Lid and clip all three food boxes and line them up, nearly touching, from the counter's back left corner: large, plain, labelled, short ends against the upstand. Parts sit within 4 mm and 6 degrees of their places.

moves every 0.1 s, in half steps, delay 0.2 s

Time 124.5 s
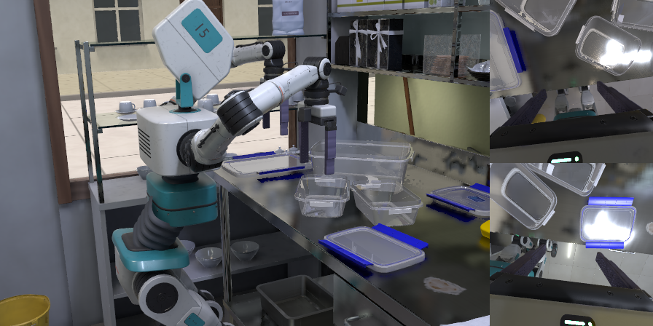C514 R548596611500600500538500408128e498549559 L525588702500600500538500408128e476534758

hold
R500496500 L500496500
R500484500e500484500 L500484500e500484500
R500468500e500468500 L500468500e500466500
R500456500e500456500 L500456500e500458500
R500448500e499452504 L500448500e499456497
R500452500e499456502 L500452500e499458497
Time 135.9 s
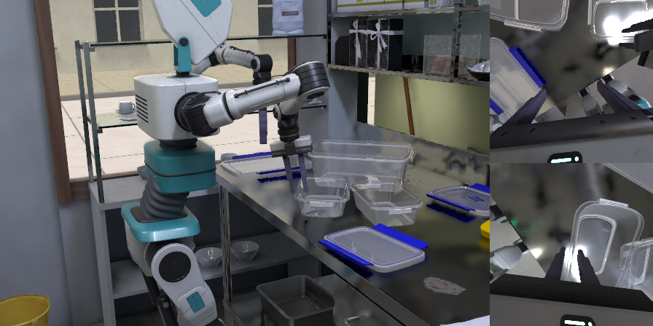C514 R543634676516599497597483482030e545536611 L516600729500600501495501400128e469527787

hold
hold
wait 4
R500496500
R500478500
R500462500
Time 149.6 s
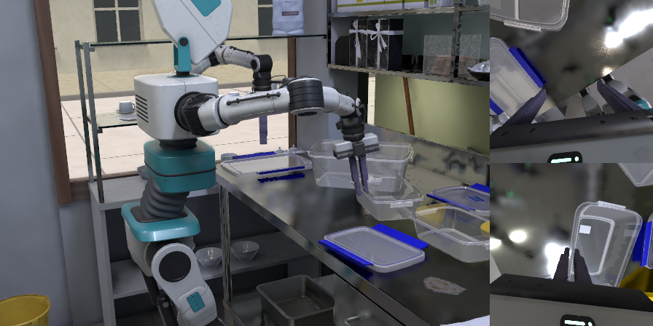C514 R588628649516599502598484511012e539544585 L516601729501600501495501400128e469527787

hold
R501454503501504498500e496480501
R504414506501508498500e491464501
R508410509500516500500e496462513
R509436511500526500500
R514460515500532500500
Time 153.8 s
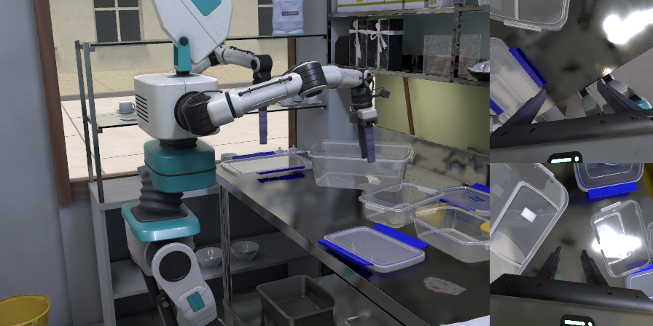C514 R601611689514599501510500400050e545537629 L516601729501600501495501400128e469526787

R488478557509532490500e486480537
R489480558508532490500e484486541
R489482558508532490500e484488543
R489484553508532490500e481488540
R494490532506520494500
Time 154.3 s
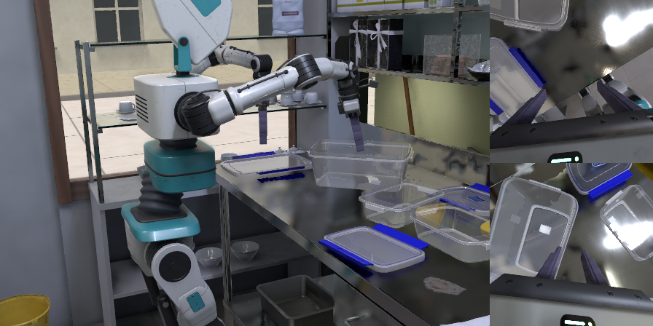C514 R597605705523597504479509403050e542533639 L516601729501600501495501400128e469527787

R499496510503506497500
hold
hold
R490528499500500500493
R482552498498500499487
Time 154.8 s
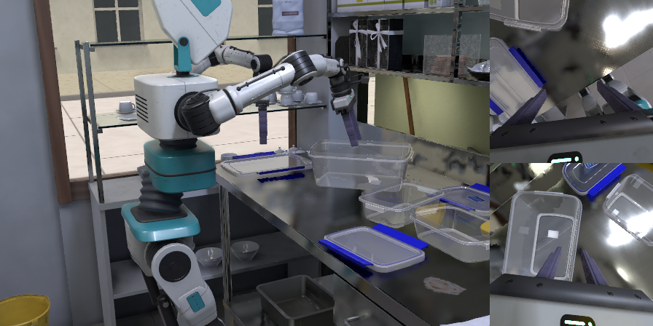C514 R596602713529596504465514407050e540531645 L516601729501600501495501400128e469527787

R491558497
R504550501500500500480
R512546502
R512542502
R508526501
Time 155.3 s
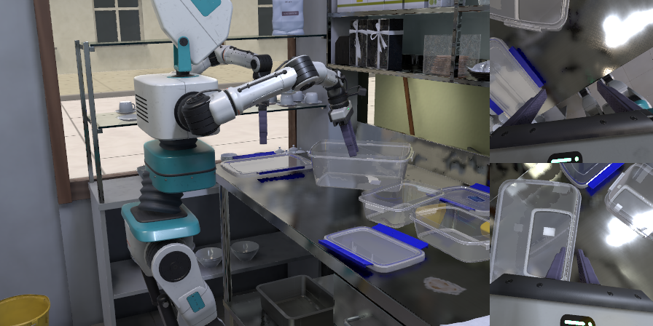C514 R594614712529596503465514407030e541535644 L516601729501600501495501400128e469527787

hold
R500500500
R500500500500498500470
R500500500
hold
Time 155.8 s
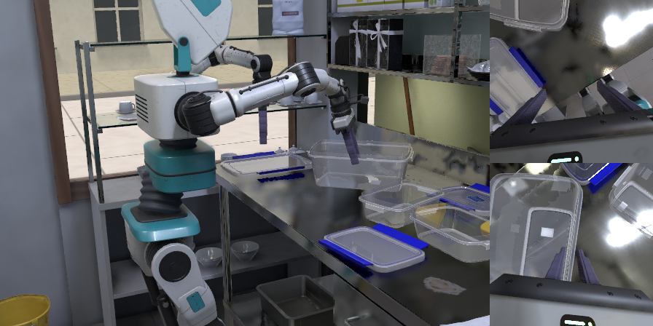C514 R596619713529596503465514407030e542539645 L516601729501600501495501400128e469527787

hold
hold
hold
hold
hold
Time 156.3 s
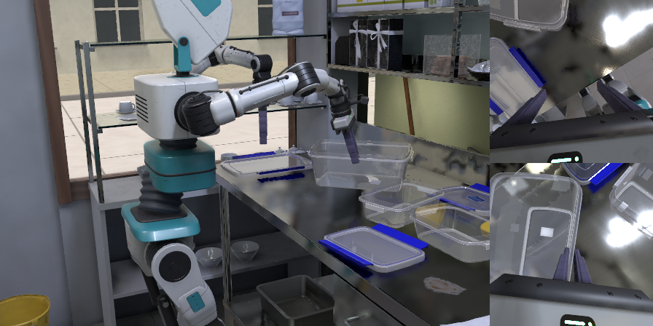C514 R596619713529596503466514407012e542539645 L516601729501600501495501400128e469527787

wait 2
R500498500
R500488500
R500478500e495484503
R501472503
R501472503
R499480502
R500490500504502499500
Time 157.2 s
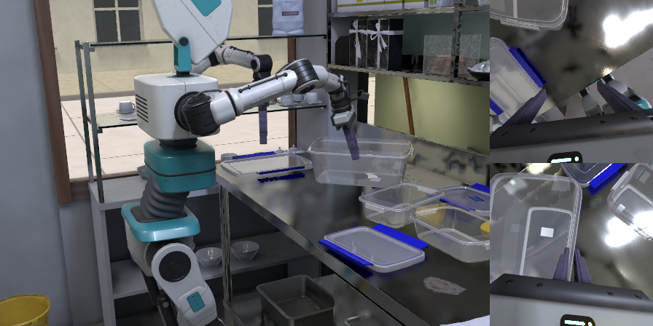C514 R596615713529596502466512407012e542537646 L516601729501600500495501400128e469527787

hold
hold
R498498468503484499500
R492500434503468499500
R489500418503464499500
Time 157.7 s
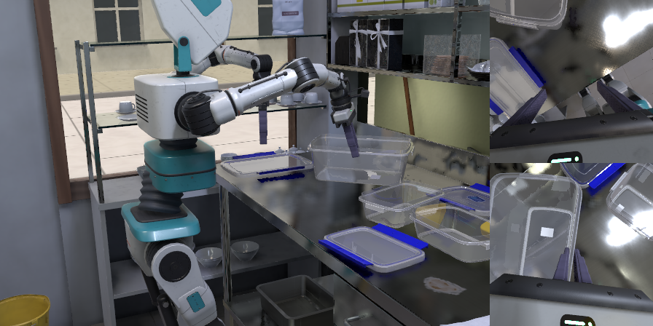C514 R596614712529596504467513407012e541536645 L516601729501600500495500400128e469527787

R487502424502464501500e508486406
R487502430500464500500
R489502431500466500500
R488502433500466500500
R490500436502466501500
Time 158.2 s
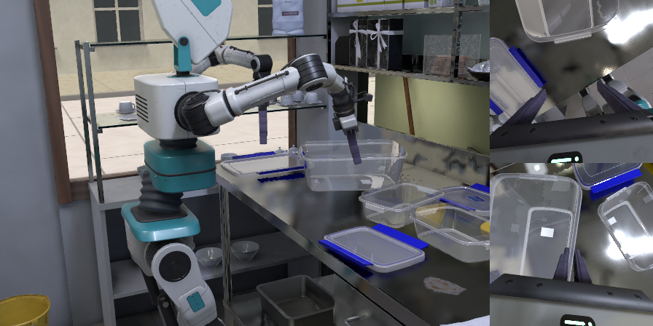C514 R593615692526596514502514401012e544532618 L516601729501600500495500400128e469527787

R488502439502466501500
R489506444502466501500
R491516457502474501500
R494524473499486502528
R497518489
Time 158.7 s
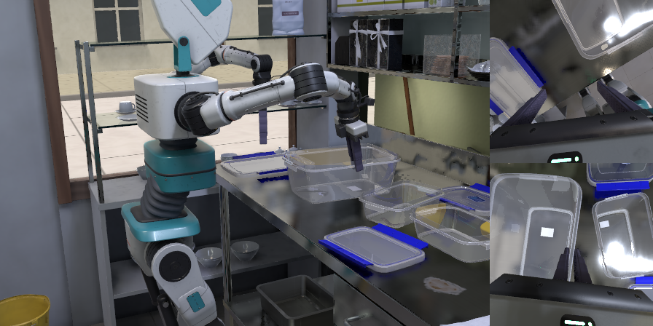C514 R590616675520596522534514407012e542536597 L516601729501600500495500400128e469527787

R499506497500500500500
hold
hold
hold
hold
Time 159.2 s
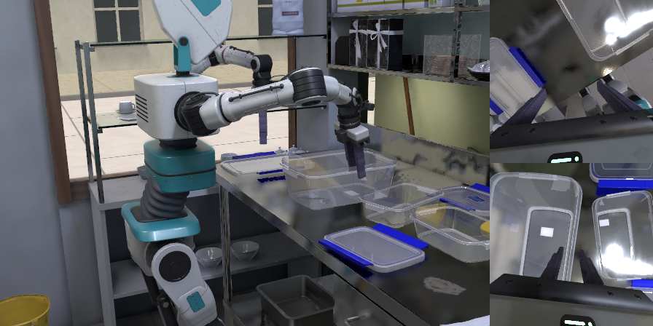C514 R589619673519596522538514409040e541538593 L516601729501600501495501400128e469526787

hold
R500458500e492476499 L524516535500494487460
R500424500 L550534573500486475460
R499442502 L557540590499484470460
L559538591501484471500
L559538589503482472460e457530534
L559536589504482470460e461528529
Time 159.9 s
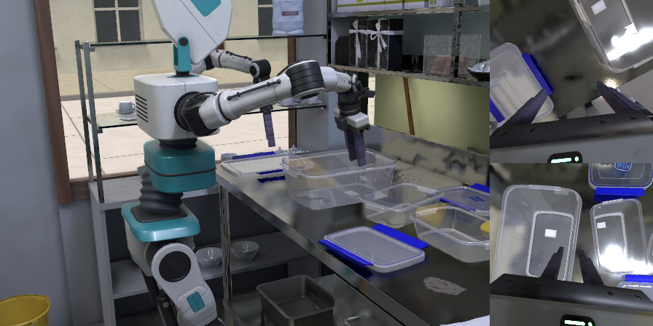C514 R589609673519596522538514408040e539534593 L524606741515599501503500400125e462532795

L557536590506484468460e464532526
L557536590506484468460e470534522
R500502500 L559536591506484470460e475536519
L558534593507482471476e482536515
L558534593510482470500e490538511
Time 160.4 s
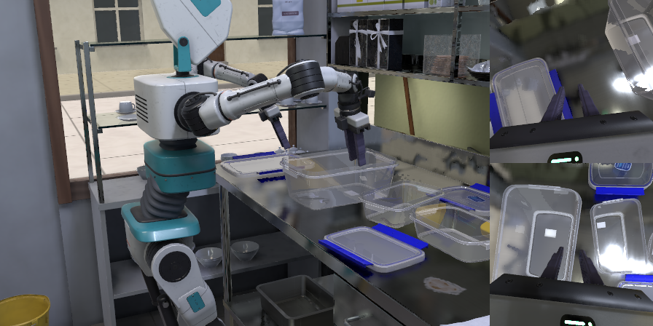C514 R589609673519596522538514408040e539534593 L540617766540591508519500402024e452540802

L556534592510484470500e493536508
L556534592510484470500
L551532588509484472500
L532518555506490481500
hold
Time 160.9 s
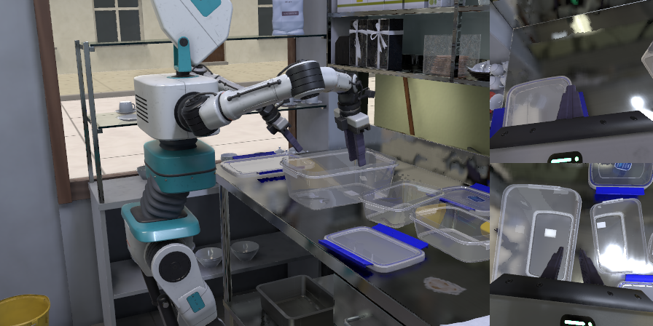C514 R589609672519596522538514408040e539534593 L555626790560577522534500406000e450550805

hold
L500500500
L501506503
L501534503
L500562500500498500500
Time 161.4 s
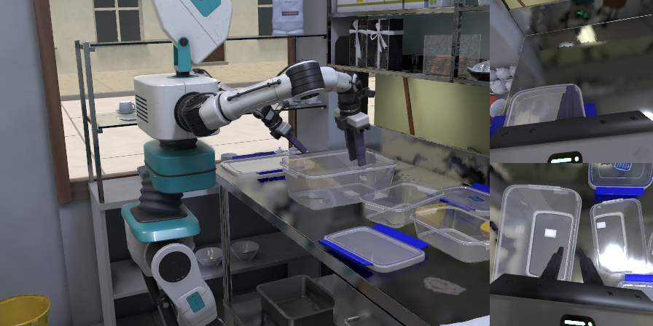C514 R589609672519596522538514408040e539534593 L559629797565571527538500407000e450554806

L500562500e516526497
L502544501
L504522499
L511508497
L539508490
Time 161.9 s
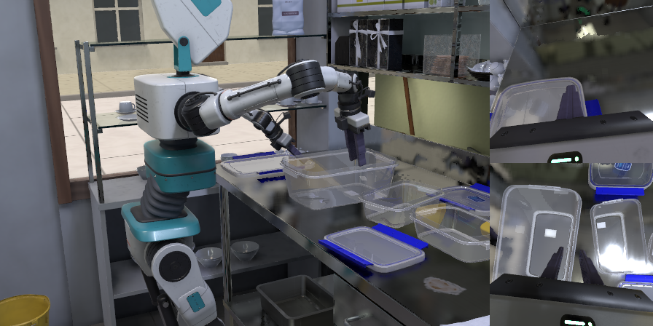C514 R589609673519596522538514408040e539534593 L560641798565571527539500408000e453560805

L569508481
L581508476
L581508476e576506455
L581508478e571504452
L583508477e571510445
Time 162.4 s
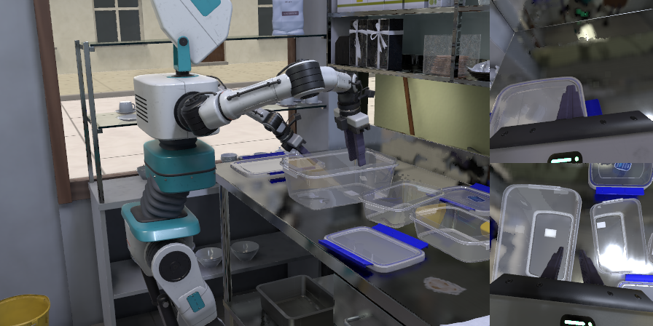C514 R589609672519596522538513408040e539534593 L572641795565570528539500408000e464561799

L583508477
L581508478
L571508481
L558508483
L535508488
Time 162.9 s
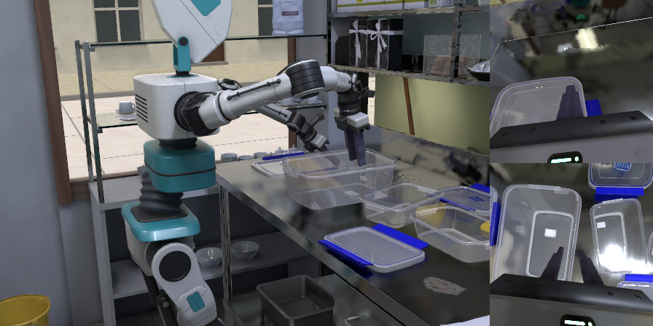C514 R589609672519596522538513408040e539534593 L594641789565571528539500408000e483564784

hold
hold
hold
L501492498
R502498507500500500476 L501478498
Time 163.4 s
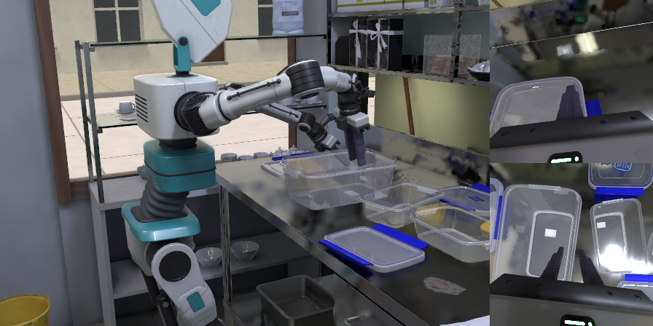C514 R589609673519596522538513408040e539534593 L602641787565570528539500408000e488567777

R505486542500506494500 L502464501
R508474578501512485460 L497466503499502502500
R510480598502516482500 L477480511495512509500
R511490602502518482500e507472595 L458490520491522516500
R511496602502518482500 L448492523489526520500
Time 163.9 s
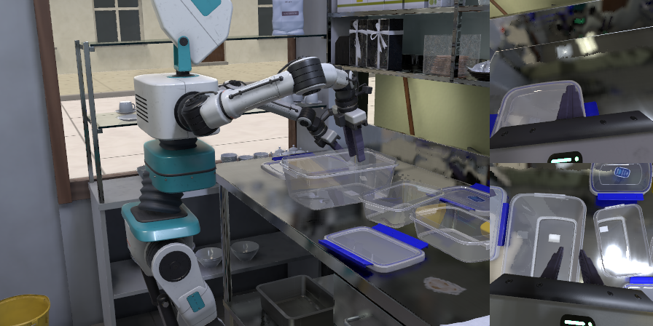C514 R590606681525595521534512407040e541531600 L602635787565571527538500408000e488564778

R512498603500518481500 L446494522489528522500
R513502601500516481500 L449494521489528522500
R511502594500516481500 L451498520491526522500
R506502559e488500570 L468500513493518515500
R502500520e493496523 L488500504
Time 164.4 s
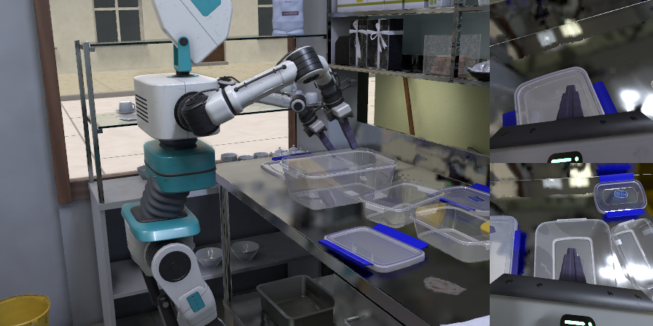C514 R594605709543589515520507402000e542528629 L589633793555583506517496401000e478562789

hold
R501500498501500498500
hold
hold
B500500501
